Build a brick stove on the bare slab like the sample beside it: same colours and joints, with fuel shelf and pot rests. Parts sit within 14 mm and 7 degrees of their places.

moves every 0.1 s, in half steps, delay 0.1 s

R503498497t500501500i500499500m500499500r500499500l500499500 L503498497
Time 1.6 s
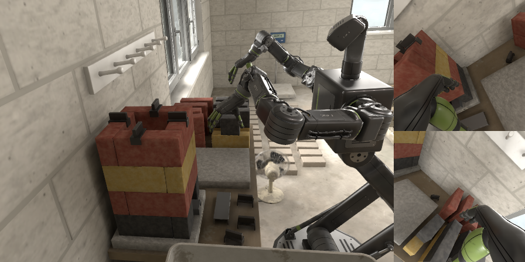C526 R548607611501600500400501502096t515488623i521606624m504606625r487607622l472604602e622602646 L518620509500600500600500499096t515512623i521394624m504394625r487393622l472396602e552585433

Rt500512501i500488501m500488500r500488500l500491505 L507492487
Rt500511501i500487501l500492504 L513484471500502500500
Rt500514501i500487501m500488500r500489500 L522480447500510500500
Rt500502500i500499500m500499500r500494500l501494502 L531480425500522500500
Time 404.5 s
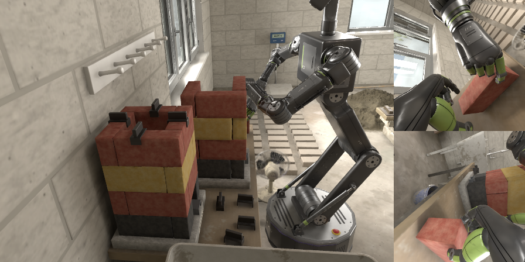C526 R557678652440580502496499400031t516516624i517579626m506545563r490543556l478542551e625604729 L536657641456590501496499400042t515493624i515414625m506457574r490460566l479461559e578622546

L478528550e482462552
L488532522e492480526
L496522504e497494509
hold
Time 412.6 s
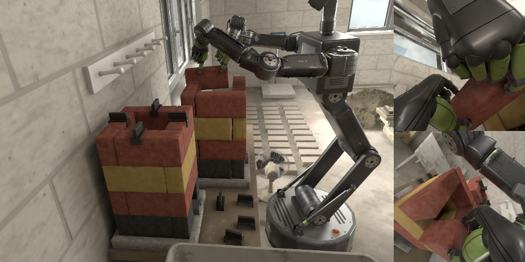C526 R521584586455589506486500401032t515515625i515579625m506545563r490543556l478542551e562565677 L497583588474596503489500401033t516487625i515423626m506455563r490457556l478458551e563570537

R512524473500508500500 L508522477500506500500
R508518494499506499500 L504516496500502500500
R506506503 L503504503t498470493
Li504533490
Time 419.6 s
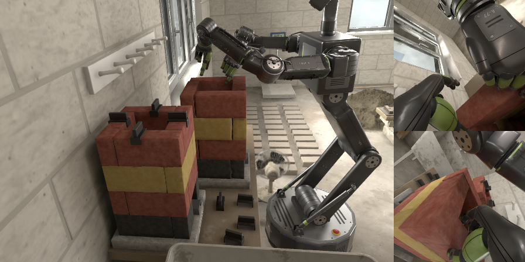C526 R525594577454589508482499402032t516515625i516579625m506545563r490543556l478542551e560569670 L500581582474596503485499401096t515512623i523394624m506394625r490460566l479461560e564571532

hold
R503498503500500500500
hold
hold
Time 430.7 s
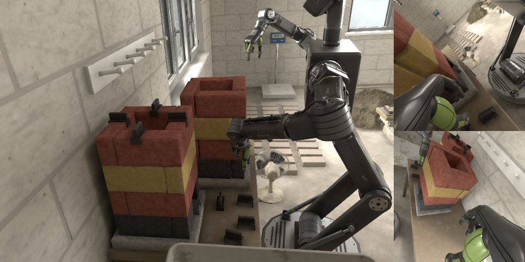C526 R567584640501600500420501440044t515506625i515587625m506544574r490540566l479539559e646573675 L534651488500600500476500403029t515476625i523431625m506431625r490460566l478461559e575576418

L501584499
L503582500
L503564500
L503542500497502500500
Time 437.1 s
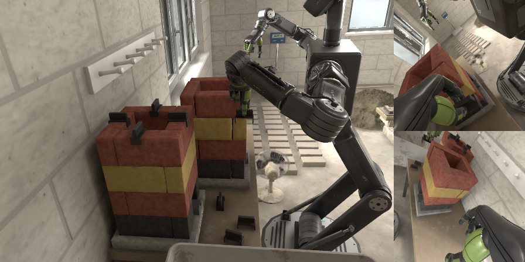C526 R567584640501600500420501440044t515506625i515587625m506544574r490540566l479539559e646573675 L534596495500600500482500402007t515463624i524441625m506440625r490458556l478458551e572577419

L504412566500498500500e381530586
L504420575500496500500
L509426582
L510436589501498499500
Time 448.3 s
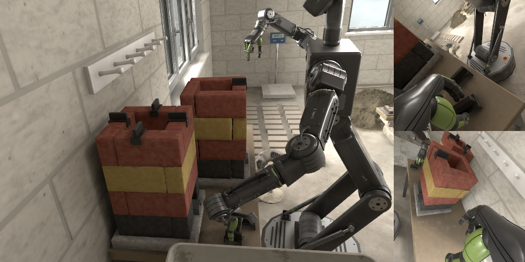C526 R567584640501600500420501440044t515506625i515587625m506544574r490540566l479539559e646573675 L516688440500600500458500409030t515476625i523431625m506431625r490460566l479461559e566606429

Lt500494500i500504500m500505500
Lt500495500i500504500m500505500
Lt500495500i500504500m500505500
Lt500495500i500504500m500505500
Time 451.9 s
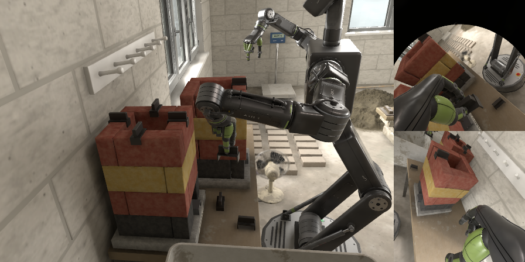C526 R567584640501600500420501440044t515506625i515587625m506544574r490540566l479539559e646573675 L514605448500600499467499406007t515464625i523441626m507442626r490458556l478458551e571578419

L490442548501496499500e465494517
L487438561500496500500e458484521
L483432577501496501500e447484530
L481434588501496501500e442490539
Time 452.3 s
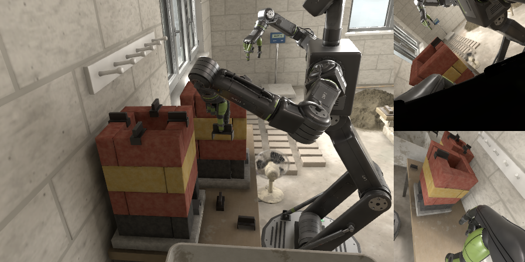C526 R566584640501600501420501440044t515506625i515587625m506544574r490540566l479539559e646573675 L511592459501600499470499405007t515464625i523441626m507442626r490458556l478458551e562579424

L479440593501494501500e441486543
L477446596e444478546
L477452596500496500500
Re503500500 L478458597500494500500e452470551
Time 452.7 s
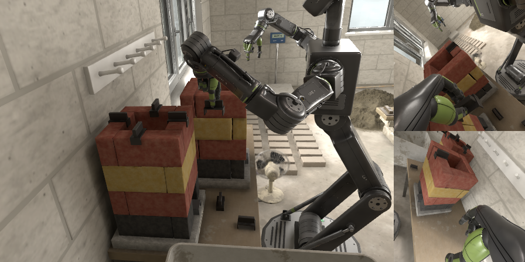C526 R566584640501600500420501440044t515506625i515587625m506544574r490540566l479539559e646572675 L505579479500600500473500404007t515464625i523441626m507442626r490458556l478458551e549575434

L478464600501494501500e458470551
L478468600501494501500
L477474601t500484494r500499499
L475480603501496501500
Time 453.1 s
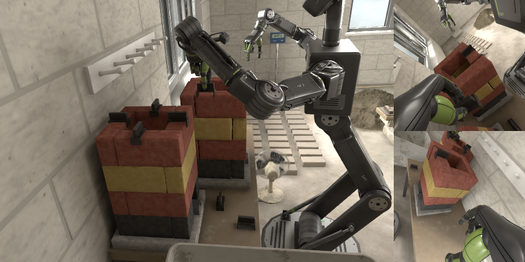C526 R567585640501600500420501440044t515506625i515587625m506544574r490540566l479539559e646573675 L500572501501600499477500403007t515464625i523441626m507442626r490458556l478458551e538569446

L474490604501494501500
L475496603501494501500
L477502601500494500500
L477506601e476484579
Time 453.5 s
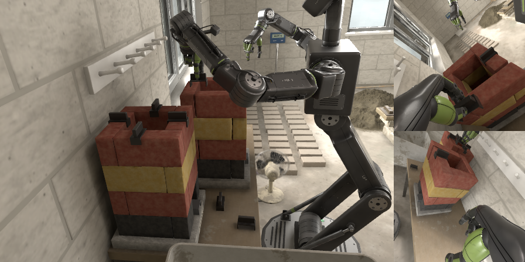C526 R566584640501600500420501440044t515506625i515587625m506544574r490540566l479539559e646573675 L494570524500600500481500402007t515464625i523442626m507442626r490457556l478458551e530566462

L477508601500498503500e482484578
L477512598500498503500e487488578
L478516591501498501500
L483520569
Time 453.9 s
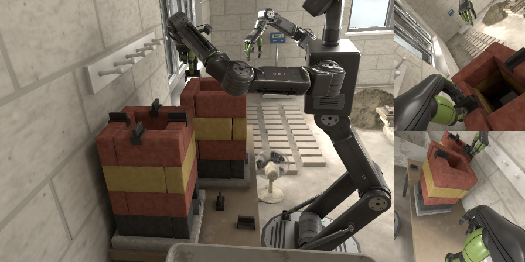C526 R567584640501600500420501440044t515506625i515587625m506544574r490540566l479539559e646573675 L488572547500600499483499401007t515464625i523442626m507442626r490457556l478458551e525563480

L492520541
L496512516
hold
L503496494
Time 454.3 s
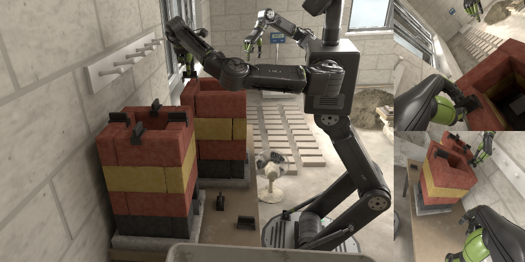C526 R567585641501600500420501440044t515506625i515587625m506544574r490540566l479539559e646573675 L485576558500600499483499401007t515464625i523442626m507442626r490457556l478458551e524563489

hold
Lt501485495m499509496
hold
hold
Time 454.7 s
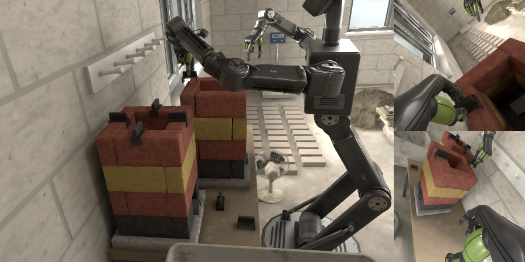C526 R567584640501600500420501440044t515506625i515587625m506544574r490540566l479539559e646573675 L485576558500600500483500401007t515464625i523442626m507442626r490457556l478458551e524563489

L503496494
hold
hold
hold
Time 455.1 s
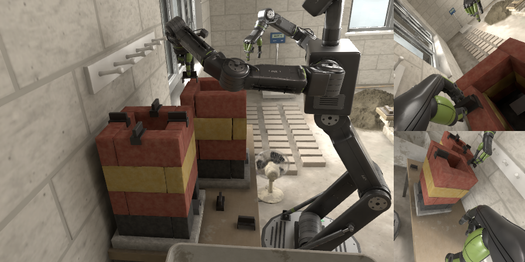C526 R567584640501600500420501440044t515506625i515587625m506544574r490540566l479539559e646573675 L485576558500600500483500401007t515464625i523442626m507442626r490457556l478458551e524563489

L503498497
L504500496
L505504494
L505504494
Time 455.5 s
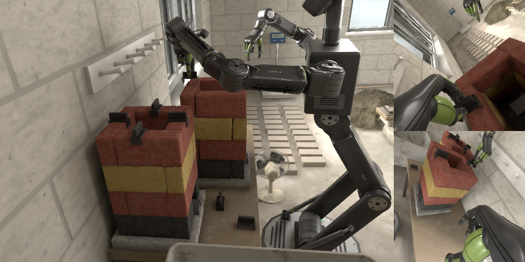C526 R567584640501600500420501440044t515506625i515587625m506544574r490540566l479539559e646573675 L485577558500600500483500401007t515464625i523442626m507442626r490457556l478458551e524564488

L505504494
L505504494
L504506496
L504506496
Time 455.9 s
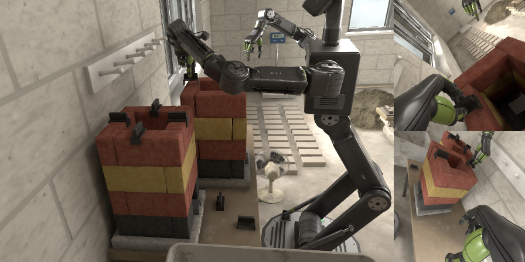C526 R567584640501600500420501440044t515506625i515587625m506544574r490540566l479539559e646573675 L486579557500600500483500401007t515464625i523442626m507442626r490457556l478458551e524565487

L504506496
L503508497
L503508497
L503508497
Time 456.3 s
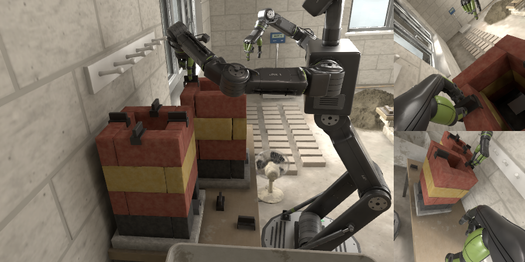C526 R567584640501600500420501440044t515506625i515587625m506544574r490540566l479539559e646573675 L486581557500600500483500401007t515464625i523442626m507442626r490457556l478458551e524567486

L503508497
L503508497
L501508496
L501508496
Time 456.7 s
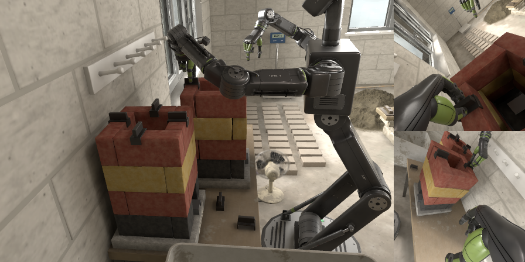C526 R567584640501600500420501440044t515506625i515587625m506544574r490540566l479539559e646573675 L486583557500600500483500401007t515464625i523442626m507442626r490457556l478458551e524569485

L503508497
L503508497
L503510497500498500500
L503496497500500500500
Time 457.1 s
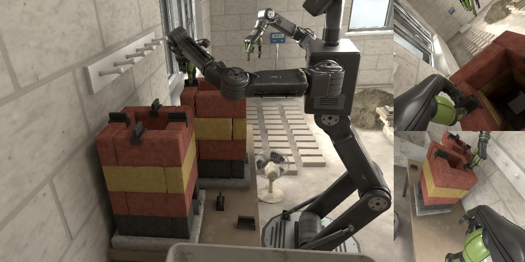C526 R567584640501600500420501440044t515506625i515587625m506544574r490540566l479539559e646573675 L486585557500600500484500401007t515464625i523442626m507442626r490457556l478458551e524570484

hold
hold
hold
hold
hold
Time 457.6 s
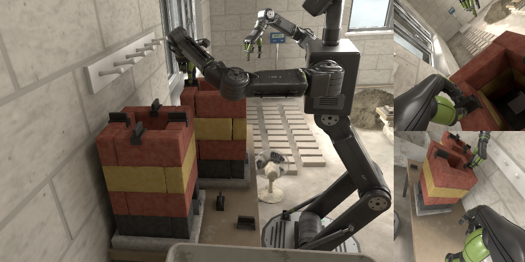C526 R567585640501600500420501440044t515506625i515587625m506544574r490540566l479539559e646573675 L486585557500600500483500401007t515464625i523442626m507442626r490457556l478458551e524570485

L501498499t501491497i500504498m499505497
Lt500498500i500501500m500501500
Lt500502500i500498500m500498500
L501498496t500503500i500496500m500496500
Lt500508499i500492499m500492499r500501501l500501501
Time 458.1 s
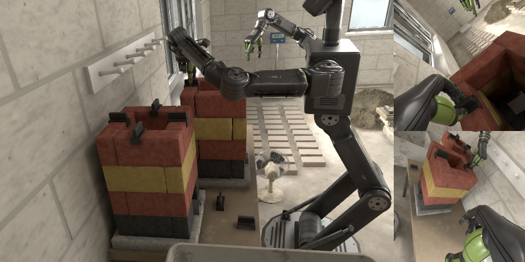C526 R567584640501600500420501440044t515506625i515587625m506544574r490540566l479539559e646573675 L486585557500600500483500401010t515466625i523441626m507441626r490457556l478458551e524570485

Lt500511499i500489500m500489500r500501502
Lt500508499i500493500m500492500r500500505l501502505
Lt500504500m500496500r500501504l501501504
Lr500501507l501502504
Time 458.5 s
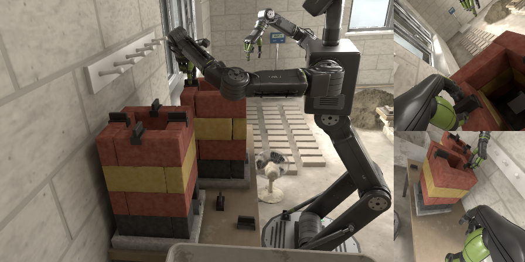C526 R567584640501600500420501440044t515506625i515587625m506544574r490540566l479539559e646573675 L486585557500600500483500401029t515475624i523431625m507431626r490458558l478460552e524570485

Ll501502503
L503494497r500501505
L503482497r500500502l500500502
L503466497
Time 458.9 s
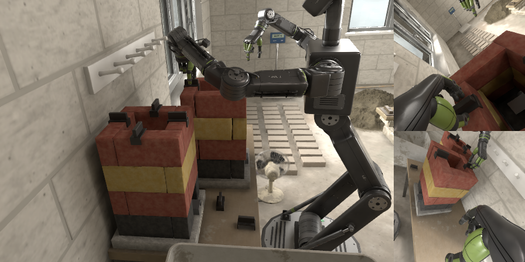C526 R567584640501600500420501440044t515506625i515587625m506544574r490540566l479539559e646573675 L486585557500600500483500401031t515476625i523431625m506430625r490460565l479462557e524570485

L501452499
L501448499l500499501
L503458497500498500500
L503472497
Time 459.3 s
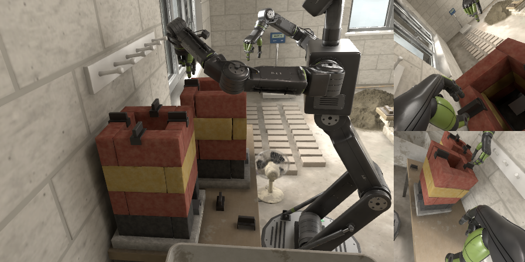C526 R567584640501600500420501440044t515506625i515587625m506544574r490540566l479539559e646573675 L486576557500600500483500401031t515476625i523431625m506430625r490459566l479461559e524564488

L501486496
hold
hold
hold
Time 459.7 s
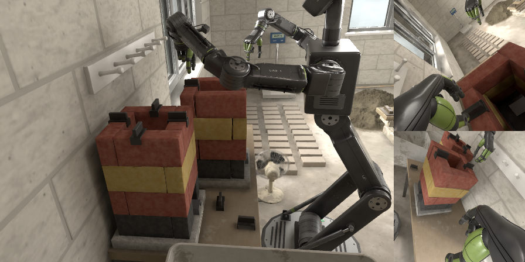C526 R567584640501600500420501440044t515506625i515587625m506544574r490540566l479539559e646573675 L486572557500600500484500401031t515476625i523431625m506430625r490459566l479461559e525562489

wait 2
B495500509
B487500525
B478500542
B474499549
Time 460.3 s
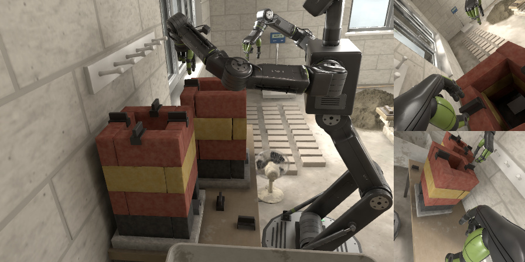C526 R565585638501600500422501437044t515506625i515587625m506544574r490540566l479539559e644573675 L487573552500600500487500401031t515476625i523431625m506430625r490459566l479461559e529562484

B475499546
B482500532
B493501514
hold
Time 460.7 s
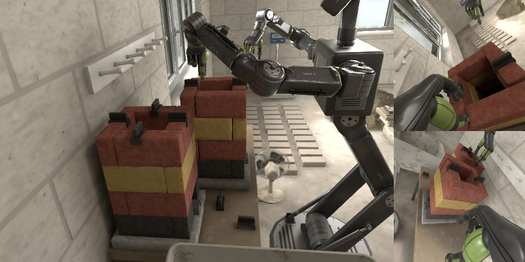C526 R565584625500600501431501428044t515506625i515587625m506544574r490540566l479539559e636573673 L500572529499600500501500400031t515476625i523431625m506430625r490459566l479461559e547562469

hold
hold
hold
hold
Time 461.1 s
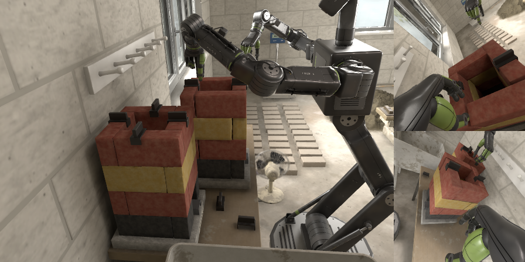C526 R562585626501600500431501428044t515506625i515587625m506544574r490540566l479539559e635573673 L496573530500600500501500400031t515476625i523431625m506430625r490459566l479461559e547562469

hold
hold
hold
hold
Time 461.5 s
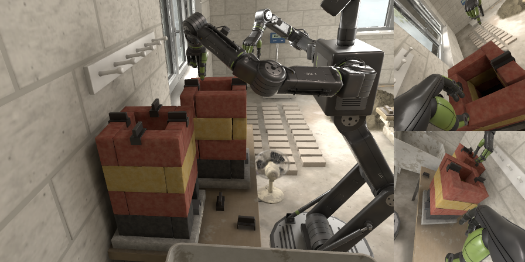C526 R564584625500600500431501428044t515506625i515587625m506544574r490540566l479539559e636573673 L498572530500600500501500400031t515476625i523431625m506430625r490459566l479461559e547562469

L506508479500498500500
L515520457500496500500
L519534433501486501500
L521542419501478501500
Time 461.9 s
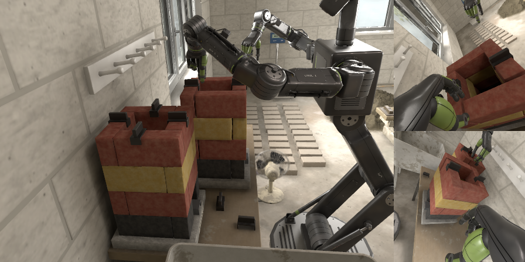C526 R563585626501600500431501428044t515506625i515587625m506544574r490540566l479539559e636573673 L499575526500600500503500400031t515476625i523431625m506430625r490459566l479461559e548565464

L522546414501470499500
L521544419501464499500
L520544420500464500500e552526415
R503498500 L521546421499464499500
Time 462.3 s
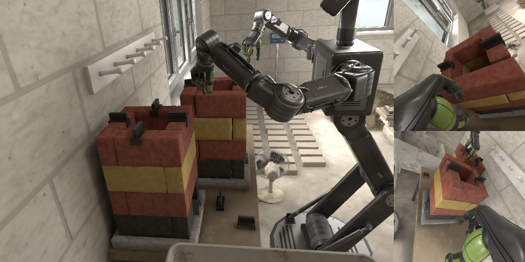C526 R563584625501600500431501428044t515506625i515587625m506544574r490540566l479539559e636573673 L503585508500600500524501403031t515476625i523431625m506430625r490459566l479461559e556575444

L521552427499464499500
L517558434500464500500
L512572449500462500500
L510580463500462500500
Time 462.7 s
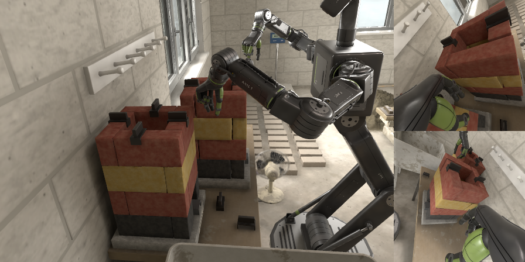C526 R563584625501600500431501428044t515506625i515587625m506544574r490540566l479539559e635573673 L507597492500600500550500414031t515476625i523431625m506430625r490459566l479461559e569580427

L508586480500464500500
L504588493500464500500
L503590497500464500500
L503590500500464500500
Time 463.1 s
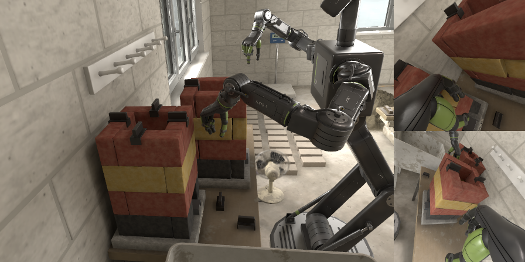C526 R563584625501600500431501428044t515506625i515587625m506544574r490540566l479539559e635573673 L508616487500600500573500431031t515476625i523431625m507430625r490459566l479461559e579585421

L503592500500464500500
L503592500500464500500e507524501
L503590500500464500500e503526506
L503590500500462500500e498532511
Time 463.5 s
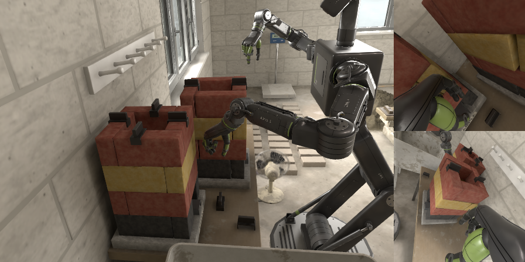C526 R563584625501600500431501428044t515506625i515587625m506544574r490540566l479539559e635573673 L508637487501600500589500454031t515476625i523431625m506430625r490459566l479461559e581591420

L503596500500464500500
L503598500499466501500
L503598500499474501500
L504594498499486501500
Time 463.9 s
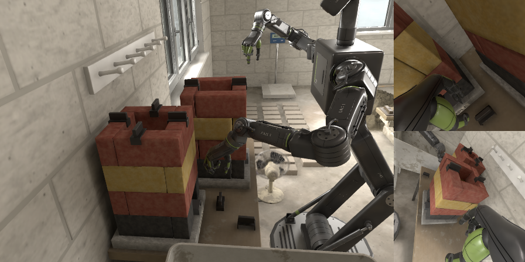C526 R563584625501600500431501428044t515506625i515587625m506544574r490540566l479539559e636573673 L508658487501600500598500479031t515476625i523431625m506430625r490459566l479461559e580599423

L503574497500494500500
L501550499
L501524499
L501506499
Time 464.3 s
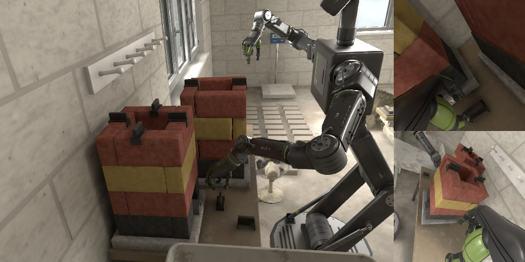C526 R563584625501600500431501428044t515506625i515587625m506544574r490540566l479539559e636573673 L508675487501600500599499486031t515476625i523431625m507430625r490459566l479461559e581607427

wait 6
L500498500
hold
hold
hold
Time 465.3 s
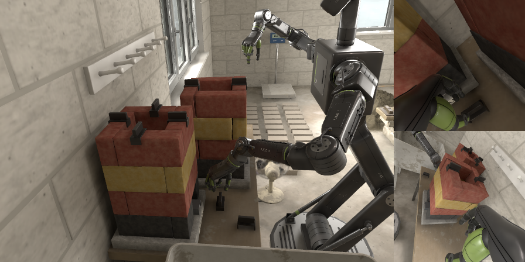C526 R563584625501600500431501428044t515506625i515587625m506544574r490540566l479539559e636573673 L508676487500600500599499486031t515476625i523431625m507430625r490459566l479461559e581608427

L503510500500496503500
L504524498500494503500
L504538498500496500500e500516508
L503544497500496500500e498516511
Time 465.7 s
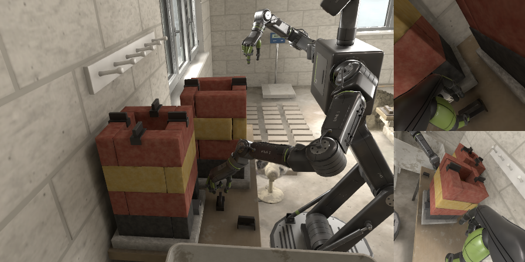C526 R563584625501600500431501428044t515506625i515587625m506544574r490540566l479539559e636573673 L508678488500600500599500489031t515476625i523431625m507430625r490459566l479461559e581610428

L504540498
L503528500
hold
L503502500
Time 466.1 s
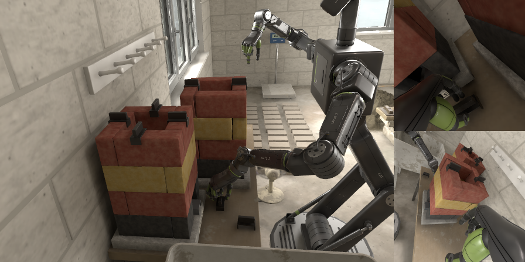C526 R563584625501600500431501428044t515506625i515587625m506544574r490540566l479539559e636573673 L508687487500600500600500490031t515476625i523431625m506430625r490459566l479461559e581613430

hold
hold
Lt500494500i500504500m500505500
hold
Lt500494500i500504500m500505500
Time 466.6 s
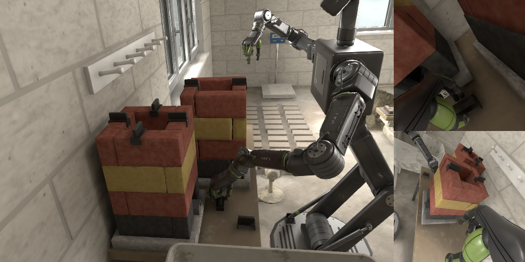C526 R563584625501600500431501428044t515506625i515587625m506544574r490540566l479539559e636573673 L508688487500600500600500490029t515475625i523432625m507431625r490459566l479461559e581613431

Lt500495500i500505500m500505500
Lt500495500m500505500
Lt500495500i500505500m500505500
Lt500495500i500505500m500505500
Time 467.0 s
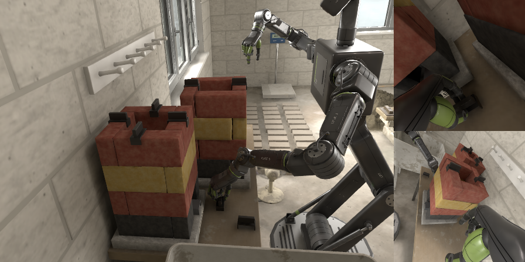C526 R563584625501600500431501428044t515506625i515587625m506544574r490540566l479539559e636573673 L508688487500600500600500490017t515469625i523437625m506437625r490459566l479461559e581613431

L501498499t500495500i500505500m500500499
Lt500499500i500503500
Lt501494498i500502499m500504499
Lt501489496i499504498m499507498r500500497l500500498
